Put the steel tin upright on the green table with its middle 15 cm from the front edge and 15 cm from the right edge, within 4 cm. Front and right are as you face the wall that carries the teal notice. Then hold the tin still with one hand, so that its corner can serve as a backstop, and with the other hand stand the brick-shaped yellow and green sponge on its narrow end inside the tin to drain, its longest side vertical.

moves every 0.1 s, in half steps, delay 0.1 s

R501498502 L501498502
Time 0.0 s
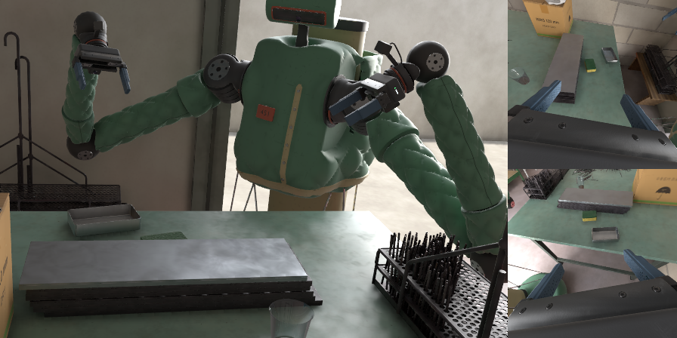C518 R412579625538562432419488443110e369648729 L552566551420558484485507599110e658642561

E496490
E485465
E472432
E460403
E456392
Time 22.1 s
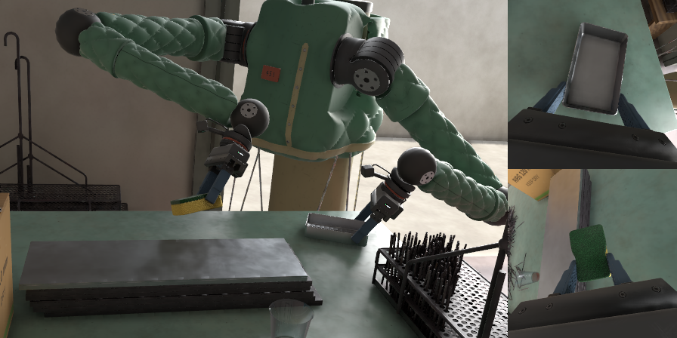C518 R487616541466574442456542580051e395544623 L576641575449586510518500598089e691640648

R578486537480496448500e473576527
R579486539486496446500e477578526 Le495502497
R577486539494494445500e481578527
R577492539502494445500e485584526
R575486540506494446500e489584526
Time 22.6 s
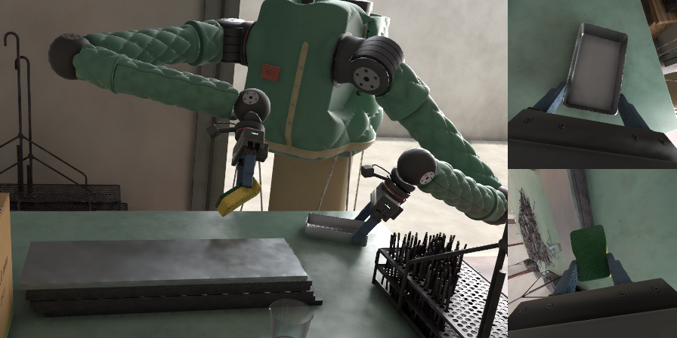C518 R508613551504572431482569570051e388562630 L576641575449585509518500598089e691641648

R576488544511494447500e502612527
R574486542518494449500e513640529
R572488543523492451500e530656531
R572488545528492454500e546654528
R572490545533492457500e563644521
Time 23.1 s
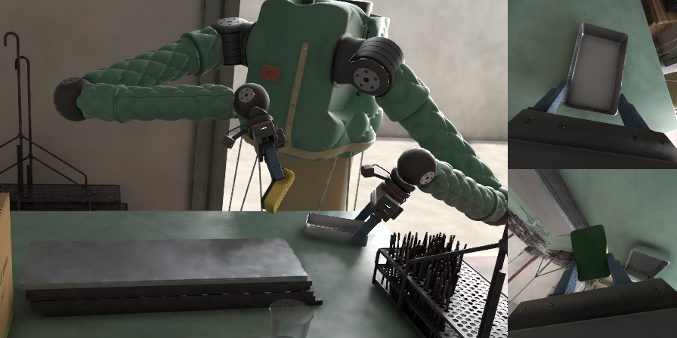C518 R529610562542570441510560579051e390593638 L576641575449585509518500598089e691641648

R572492545538492461500e564614510
R568506546542492466500e553580503
R562518546543492470500e544554501
R555532542541492477500
R544536535537494485500
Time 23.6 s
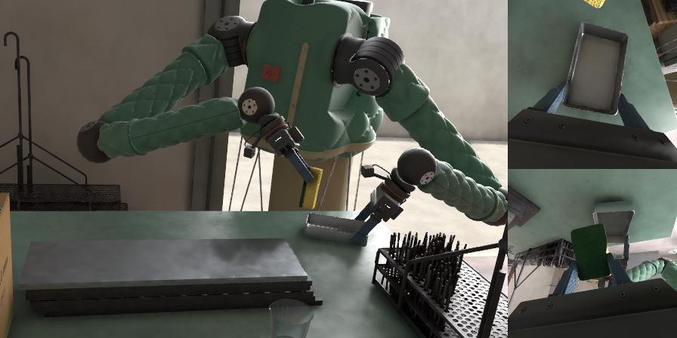C518 R547611573568567470520523595051e405620640 L576641575449585509518500598089e691641648

R530530524526496490500
R520518517515496495500
R507506510508498498500
hold
R499498502
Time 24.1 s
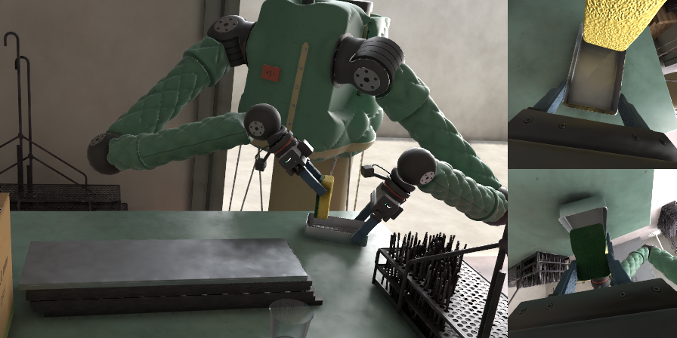C518 R555617579575565487517500599051e411627641 L576641575449585509518500598089e691641648

hold
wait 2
R499502502
R499508502
R498518501
R496526499
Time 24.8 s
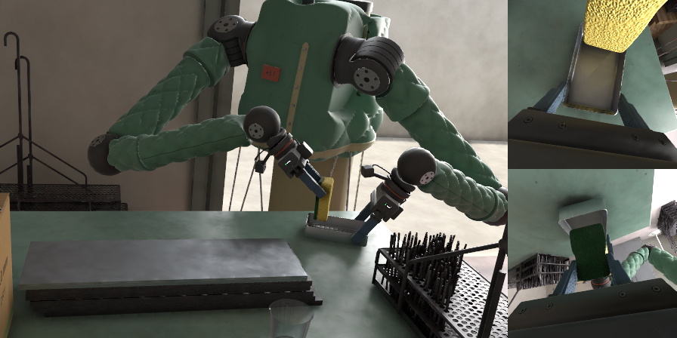C518 R555619579575565487517500599051e411628642 L576641575449585509518500598089e691641648

R491530499
R491528497
R493522496
R493514498
R496508499
